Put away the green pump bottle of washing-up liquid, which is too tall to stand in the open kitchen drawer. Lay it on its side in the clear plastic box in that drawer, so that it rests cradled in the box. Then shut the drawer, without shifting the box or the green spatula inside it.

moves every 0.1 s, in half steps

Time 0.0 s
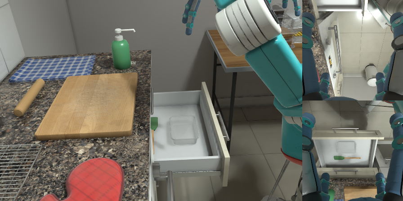C531 R597565490501600500429501429126t500427623i572500623m500572623r428500623e657533525 L534559445501600500570500571126t500573623i573500623m500427623r427500623e543541382

R502498499 L502498499
L498500505503498503500
L492506516507494506500e487510501
L483514531515488511500e477518503
L473524548522482517500e473524503
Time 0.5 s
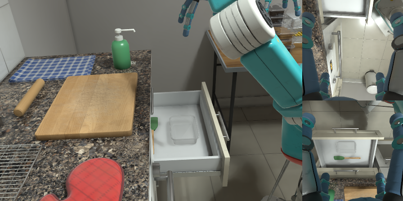C531 R597565490501600500429501429126t500427623i572500623m500572623r428500623e657533525 L531562450494600507566498575126t500573623i573500623m500427623r427500623e541542382

L464534565532474524500e467530505
L457540579538470529500e466530508
L452542587542468532500e468528511
L452544592542466532500e475520517
L452546592542466532500
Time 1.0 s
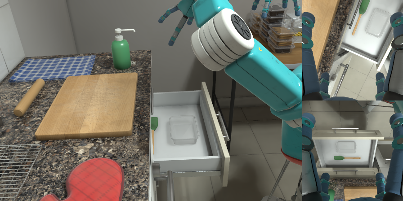C531 R597565490501600500429501429126t500427623i572500623m500572623r428500623e657533525 L518573473462586534544485589126t500573623i573500623m500427623r427500623e533549385

L452546592542468532500
L452546592544468532500
L452546592542466532500
L452546592542466532500
L452548592542466532500e497504601
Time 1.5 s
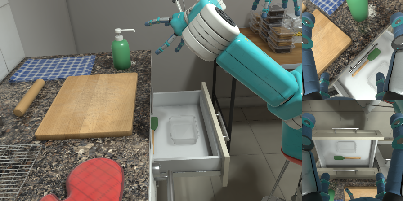C531 R598565490501600500429501429126t500427623i572500623m500572623r428500623e657533525 L504586498428554544524461589126t500573623i573500623m500427623r427500623e529550401

L450548593543466534500e499514617
L449546595543466534500e501532632
L453542589541470530500e508542631
L459538578538472528500e516548621
L468528563532476524500e517552603
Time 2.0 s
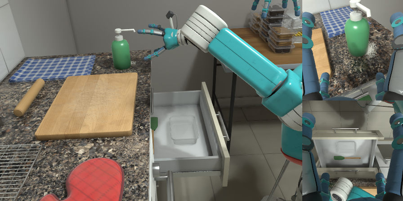C531 R597565490501600500429501429126t500427623i572500623m500572623r428500623e657533525 L491598521407517533515436576126t500573623i573500623m500427623r427500623e531558434

L473522550523482519500e514552581
L480514535517488515500
L489510520510492509500
L496502510506496504500
hold
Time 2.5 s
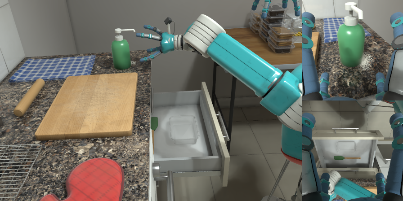C531 R597565490501600500429501429126t500427623i572500623m500572623r428500623e657533525 L486601528404506526515429569126t500573623i573500623m500427623r427500623e534568448

hold
hold
hold
hold
L501494497
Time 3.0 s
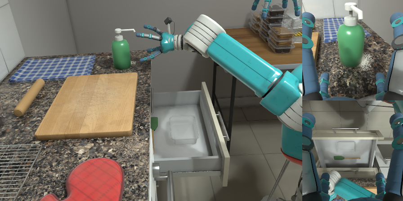C531 R597565490501600500429501429126t500427623i572500623m500572623r428500623e657533525 L487601528404506526515429569126t500573623i573500623m500427623r427500623e534568448

hold
hold
L504496498
hold
L499496498t500496500i496500500m500504500r504500500
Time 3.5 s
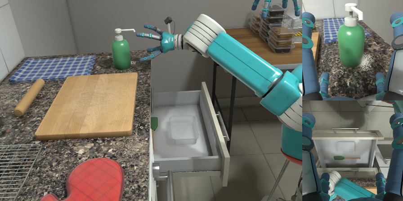C531 R597565490501600500429501429126t500427623i572500623m500572623r428500623e657533525 L487601528404506526515429569126t500573623i573500623m500427623r427500623e534568448

L489506500t500495500i495500500m500505500r505500500
L476518504t500495500i495500500m500505500r505500500
L457532507t500496500i496500500m500504500r504500500
L442542511t500497500i496500500m500504500r504500500
L434538513t500497500i496500500m500504500r504500500
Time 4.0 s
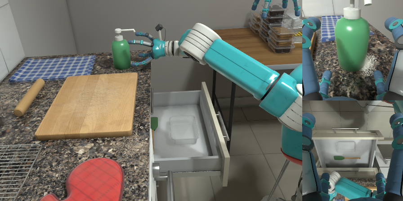C531 R597565490501600500429501429126t500427623i572500623m500572623r428500623e657533525 L476609530404506526514430569116t500565623i564500623m500436623r436500624e532574449

L433526515t500497500i496500500m500504500r504500500
L443512513t500497500i496500500m500504500r504500500
L454504510t500497500i496500500m500504500r504500500
L470500506t500497500i496500500m500504500r504500500
L482498503t500497500i496500500m500504500r504500500
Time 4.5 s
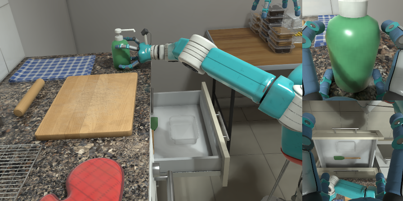C531 R597565490501600500429501429126t500427623i572500623m500572623r428500623e657533525 L463612533404506526515430569105t500560623i558500623m500441623r441500623e531584453

L492496501t500497500i496500500m500500499r499500500
Lt500497500i496500500m500499500r499500500
Lt500497500i496500500
Lt500497500i496500500
Lt500497500i501500500
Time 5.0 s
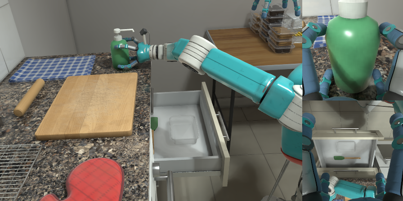C531 R597565490501600500429501429126t500427623i572500623m500572623r428500623e657533525 L462612534404506526515429569103t500556623i555500623m500440623r440500623e531584453

Lt500493500i487500500m500514501r513500501
Lt500483500i472500498m500529500r528500500
Lt500475498i461500493m500539495r538500496
Lm500537495
hold
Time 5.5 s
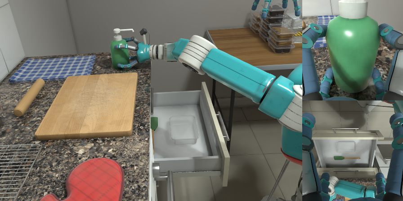C531 R597565490501600500429501429126t500427623i572500623m500572623r428500623e657533525 L462612534404506526515429569096t500554624i553500623m500444624r444500624e531584453

hold
hold
L504484498497502499500
L506470500493506494500
L512446497488510492500
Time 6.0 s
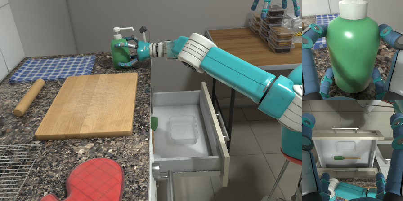C531 R597566491501600500429501429126t500427623i572500623m500572623r428500623e657533525 L463609534405510529514432572096t500554623i552500623m500445624r444500624e530582452

R503496497 L520430491485512489500
L538440482480516484500e501426456
L557460476477518481500e499430446
L567476469475520482500e498440442
L572486465475520482500i464501493r537501495
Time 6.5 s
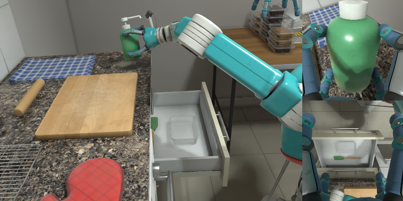C531 R597565490501600500429501430126t500427623i572500623m500572623r428500623e657533525 L476600529413531539517445582096t500554623i552500623m500445624r444500624e530565439

L574494465475520482500
L577496466477518481500i464501493m501535495r537501495
L578500463477518481500i464501493m501535495r537501495
L578500463475520482500i464501493m501535495r537502495e507468460
L578502463475520482500i464501493m501535495r537502495e507472465
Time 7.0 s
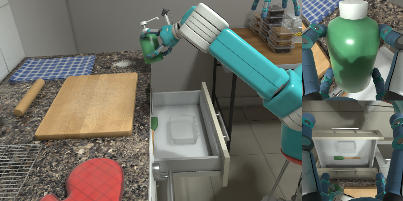C531 R597565490501600500429501429126t500427623i572500623m500572623r428500623e657533525 L496601519428554544525461589096t500554623i552500623m500445624r444500624e530555426

L578504465477518481500i464502493m501535495r537502495e507478469
L573510467476518480500i464502493m501535495r537502495e504484474
L567516469474520480500i464502493m501535495r537502495
L563522469475520482500i464502493m501535495r537502495
L557528472475518482500i464502493m501535495r537502495
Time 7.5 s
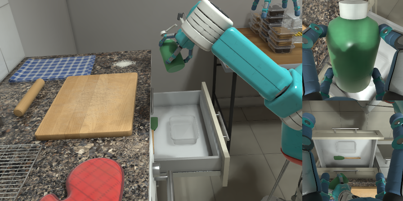C531 R597565490501600500429501429126t500427623i572500623m500572623r428500623e657533525 L515607511447575541536476590096t500554623i552500623m500445624r444500624e531552419

L550538475475518482500i464502493m501535495r536502495
L543546480477520481500i464502493m501535495r536502495
L534556483476520480500i464502493m501535495r536502495
L524564485474518480500i464502493m501535495r536502495
L516576491475518482500i464502493m501535495r536503495e484530524
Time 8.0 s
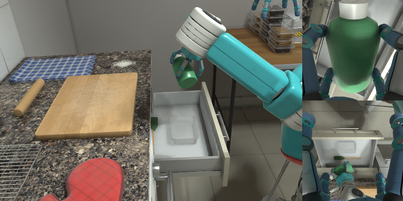C531 R597565490501600500429501429126t500427623i572500623m500572623r428500623e657533525 L525623506468590529548489587096t500554623i552500623m500445624r444500624e527556421

L508584494477518481500i464503493m501535495r536503495e482538529
L500592496477518481500i464503493m501535495r536503495e481546532
L493596499478518483500i464503493m501535495r536503495
L492598501478518483500i464503493m501535495r536503495
L492596501478518483500i464503493m501535495r536503495
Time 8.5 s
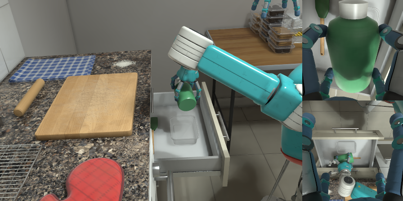C531 R597565490501600500429501430126t500427623i572500623m500572623r428500623e657533525 L525647505486598514560497580096t500554623i552500623m500445624r444500624e522570430

L494588500480516484500i464503493m501535495r536503495
L494574500484514487500i464503493m501535495r536503495
L496558500487512490500i464503493m501535495r536503495
L496544500488510492500i464503493m501535495r536504495
L497528499493506494500i464503493m502535495r536504495
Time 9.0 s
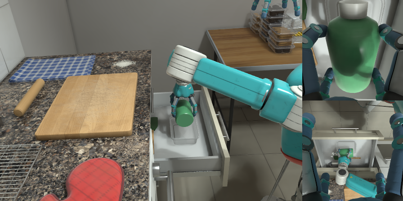C531 R597565490501600500429501429126t500427623i572500623m500572623r428500623e657533525 L523668505499600499570501571096t500554623i552500623m500445624r444500624e520585439

L500514500497502497500i464504493m502535495r536504495
L502502499i464504493m502535495r536504495
Li464504493m502535495r536504495
Li464504493m502535495r536504495
Li464504493m502535495r536504495
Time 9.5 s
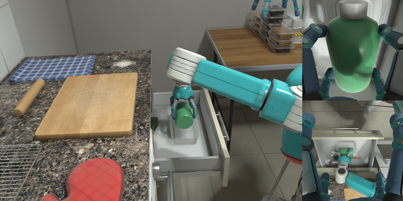C531 R597565490501600500429501429126t500427623i572500623m500572623r428500623e657533525 L523670505500600498570501571096t500554623i552500623m500445624r444500624e520587440

L501496497t500476497i464504493m502535495r536504495
L501506497i464504493m502535495r536504495
L503520497i464504493m502535495r536504495
L503534497500502500500i463504493m502535496r536504496
L503544497i463504493m502535496r536504496e502520510
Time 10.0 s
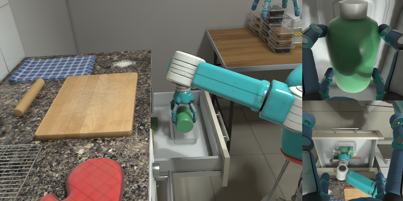C531 R597565490501600500429501429126t500427623i572500623m500572623r428500623e657533525 L523675505500600498571501571095t500554623i552500623m500445624r444500624e520590440

L503544497i463504493m502535496r536504496
L504536498i463504492m502535495r536505495
L501530497i463504492m502535495r536505495
L499520498i463504493m502534496r536505496
L502512499i463504493m502534496r536505496
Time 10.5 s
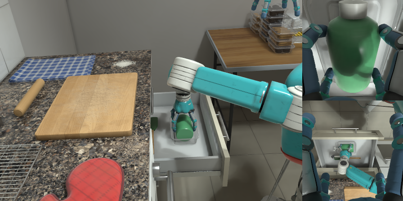C531 R597565490501600500429501429126t500427623i572500623m500572623r428500623e657533526 L523687504500600498571501571095t500553623i552500623m500445624r444500624e520595442

L502504499i463504493m502534496r536505496
L502500499i463504493m502534496r536505496
Li463505493m502534496r536505496
Li463505493m502534496r536505496
Li463505493m502534496r536505496
L502494499500500500500t500475498i463505493m502534496r536505496
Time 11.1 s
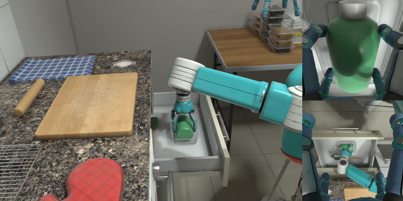C531 R597565490501600500429501429126t500427623i572500623m500572623r428500623e657533526 L524687505500600497571502571096t500553623i552500623m500445624r444500624e521596443

Li463505493m502534496r536505496
Li463505493m502534496r536505496
Lt500475497i463505492m502534495r536505495
L502494499500500500500i463505493m502534496r535505495
Li463505493m502534496r535505495
Li463505492m502534496r535505495
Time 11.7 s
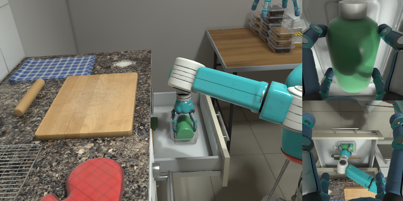C531 R597565490501600500429501429126t500427623i572500623m500572623r428500623e657533526 L524687504500600496571503570095t500553624i552500623m500445624r444500624e521596444

Li463505492m502534496r535505495
Lt500476498i464503493m502532496r534503496
L500496500t500488500i482502499m501516500r516502500
Lt500501500i500500501m500500501r499500500
Lt500502500i502500500m500499500r499500500
Lt500502500i502500500m500498500r498500500
L501496497t500503500i503500500m500497500r497500501
Lt500510500i509500500m500491500r491500500
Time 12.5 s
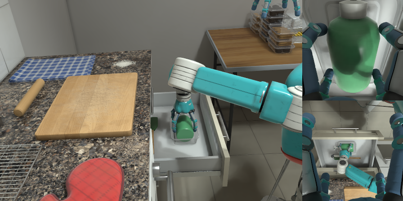C531 R597565490501600500429501429126t500427623i572500623m500572623r428500623e657533525 L524687505500600496571502570102t500557624i555500624m500441624r440500624e521596444

Lt500509500i509500500m500491500r491500500
Lt500505499i507500499m500496499r496500499
Lm500501499r502500499
hold
L502494499m500501500
L500490500503500501500
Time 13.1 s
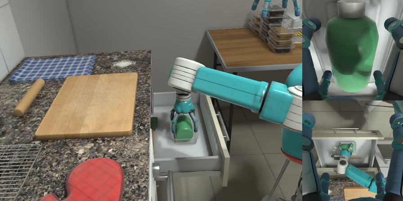C531 R597565490501600500429501429126t500427623i572500623m500572623r428500623e657533526 L524687504500600496571503570116t500565623i565500623m500435623r435500623e521596443

L499476498
L501462497502500499500
L502464499
L502480499
hold
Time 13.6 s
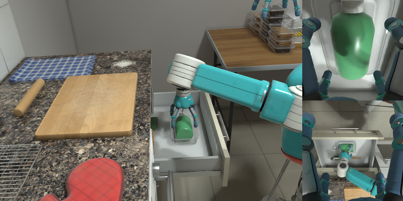C531 R597565490501600500429501429126t500427623i572500623m500572623r428500623e657533526 L524680504500600498571501570116t500565623i565500623m500435623r435500623e520592441

hold
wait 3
L500500500
hold
hold
hold
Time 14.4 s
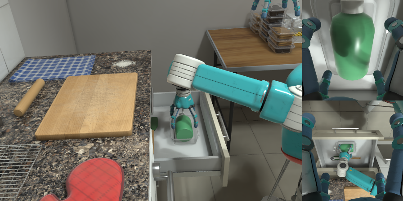C531 R597565490501600500429501429126t500427623i572500623m500572623r428500623e657533526 L523681505500600498571501570116t500565623i565500623m500435623r435500623e520593442

L504482498502498504500t500495500i495500500m500505500r506500500
L506464498501500508500t500488500i488500500m500512500r513500500
L510442498501500513500t500489500i488500500m500512500r513500500
L519426499501500517500t500492500i488500500m500512500r513500500
L541420494499500524500t500495500i488500500m500512500r513500500
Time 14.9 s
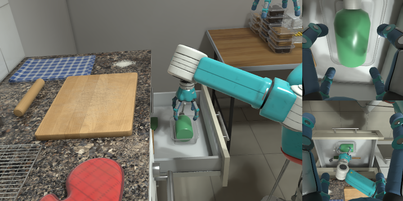C531 R597565490501600500429501429126t500427623i572500623m500572623r428500623e657533525 L525670504492600499570507571091t500553623i552500623m500448623r449500623e522584441

L567428489500500530500t500496500i488500500m500512500r512500500
L589452484502500530500t500495500i488500500m500512500r512500500e549432529
L601474482501500528500t500493500i488500500m500512500r511500500e559444542
L606490479500500526500t500491500i494500500m500505500r505500500
L608498478500500526500t500489500i495500500m500505500r505500500
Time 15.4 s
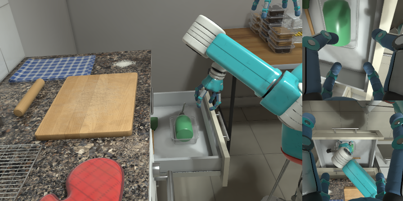C531 R597565490501600500429501429126t500427623i572500623m500572623r428500623e657533525 L548659501466594499566525570066t500544623i536500623m500464623r465500623e535567449

L608502478502500525500t500488500i496500500m500504500
L606510479502500525500t500496499i490500498m500510498r509500498
L588536482500498522500t500498500i498500500m500502500r501500500
L564564486501498517500t500495499i494500498m500507498r506500498e564550564
L529578492499500509500t500487497i485500495m500515495r515500495e524572546
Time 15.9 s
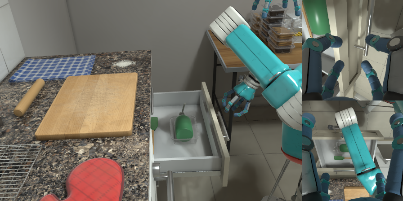C531 R598565490501600500429501429126t500427623i572500623m500572623r428500623e657533525 L572667496447585500560538571049t500533623i529500622m500471623r471500622e557570467

L503578497t500499500i499500500m500501500r501500500e499572529
L491564499500500500500t500503501i507500502m500493502r493500502e485564515
L491548499t500505502e477562507
L496532500
L497518499r497500501
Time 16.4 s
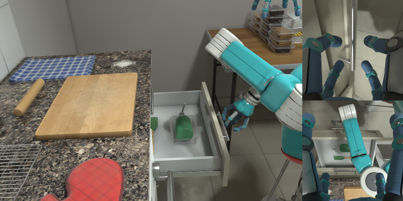C531 R597565490501600500429501429126t500427623i572500623m500572623r428500623e657533525 L571683495446584500559539571048t500532623i530500623m500470623r470500623e554587471

L499506498
Lm500499500
hold
L500498500
L498500501t500496500i496500500m500504500r504500500
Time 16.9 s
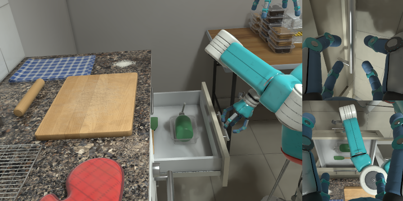C531 R597565490501600500429501429126t500427623i572500623m500572623r428500623e657533525 L571684495446584500559539571050t500532623i531500623m500469623r468500623e554588472

L491508499t500495500r505500500
L485518500t500495500i496500500m500505500r505500500
L482522499t500495500i496500500m500505500r505500500
L485520500t500495500i496500500m500505500r505500500
L488514498t500495500i496500500m500505500r505500500
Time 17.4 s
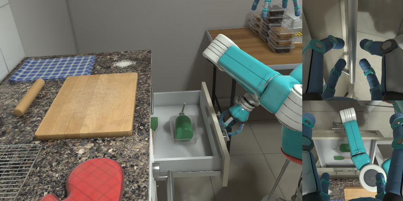C531 R597565490501600500429501429126t500427623i572500623m500572623r428500623e657533525 L567689495446584500560539571034t500523623i525500623m500476623r476500623e552591471

L493508499t500495500i496500500m500505500r505500500
L496502500t500495500i496500500m500505500r505500500
Lt500495500i496500500m500505500r505500500
Lt500495500i496500500m500505500r506500500
Lt500495500i496500500m500505500r506500500
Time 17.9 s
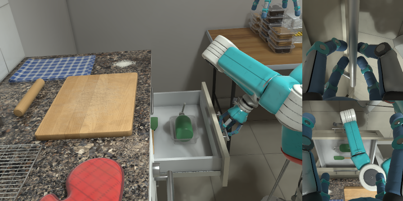C531 R597565490501600500429501429126t500427623i572500623m500572623r428500623e657533525 L566690495446584500560539571019t500515623i520500623m500483623r483500624e551592471

Lt500495500i495500500m500505500r506500500
Lt500498500i495500500m500505500r506500500
Lt500500499i495500500m500505500r506500499
Li495500500m500505500
Li495500500m500506500r501500499
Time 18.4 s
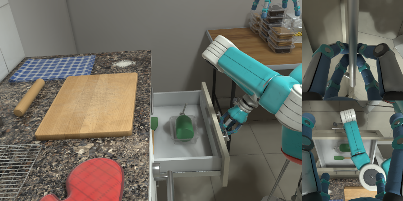C531 R597565490501600500429501429126t500427623i572500623m500572623r428500623e657533525 L566691495446584500560539571012t500514623i513500623m500489624r488500624e551592471

Li495500500m500501499
Li494500500
Lt500495498i492500496m500510495r510500496
Lt500486492i481500487m500523486r522500486
Lt500479486i472500476m500532475r532500475
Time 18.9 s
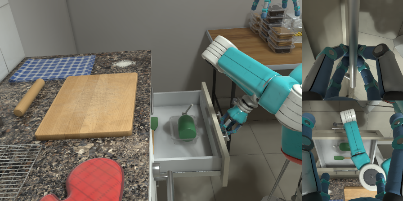C531 R597565490501600500429501429126t500427623i572500623m500572623r428500623e657533525 L565691495446584500559539571004t500511621i507500622m500494622r492500622e551592471

Lt500479485i472500475m500531474r531500474
L500488500t500482488i473500477r527500478
L494486500t500484489r525500480
L480486500
L466486501m500528476
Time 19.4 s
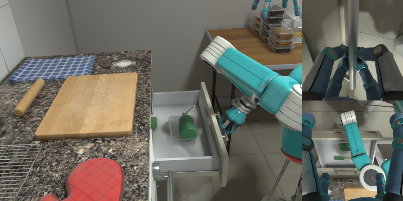C531 R597565490501600500429501429126t500427623i572500623m500572623r428500623e657533525 L563692495446584500560538570000t500508620i506500621m500496621r496500620e550592471

L452486500r526500478
L446486501
L437486500502498504500
L428484500
L418484502500500506500
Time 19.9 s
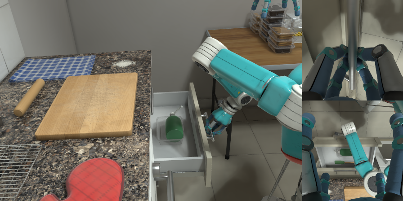C531 R597565491501600500429501429126t500427623i572500623m500572623r428500623e657533525 L548692495446584500559539570000t500508620i506500621m500496621r496500620e542591465

L409484501500500506500
L407484500500500506500
L405484501500498506500
L405484501500498506500
L405484501503500507500
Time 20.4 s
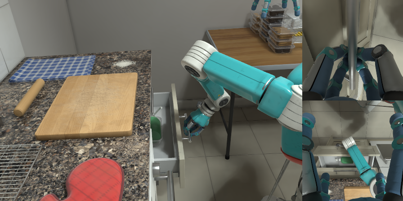C531 R597565490501600500429501429126t500427623i572500623m500572623r428500623e657533525 L524692495442581499558542570000t500508620i506500621m500496621r496500620e533590458

L407484500503500507500e465502463
L409484501500500506500e464508461
L418484500
L426482501502500506500e473508468
L437482500e473514468
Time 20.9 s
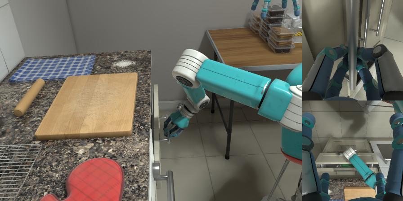C531 R597565491501600500429501429126t500427623i572500623m500572623r428500623e657533525 L505692495439580500557543570000t500508620i506500621m500496621r496500620e525593449

L445482499
L454482500
L463482500
L474482500501498502500
L478482500
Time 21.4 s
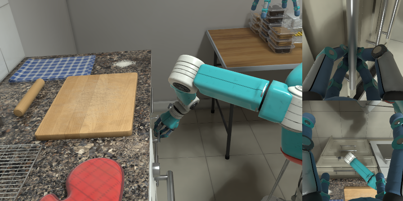C531 R597565490501600500429501429126t500427623i572500623m500572623r428500623e657533525 L494692495439579500556543571000t500508620i506500621m500496621r496500620e522596445

L480482500
L480482500
L485482500
L489482500
L494482500
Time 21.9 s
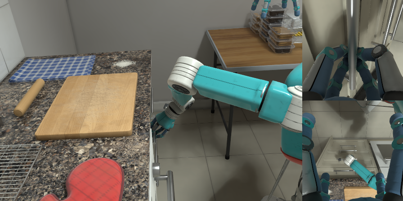C531 R597565490501600500429501429126t500427623i572500623m500572623r428500623e657533525 L490692495439579500556543571000t500508620i506500621m500496621r496500620e521597444

L491482499
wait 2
Li474500479m500527477r524500480
L494480500t500500501i491500495m500510494r508500496
L496478500t500538510i532500509m500468509r466500510
L496478500t500558505i560500505m500437504r438500505
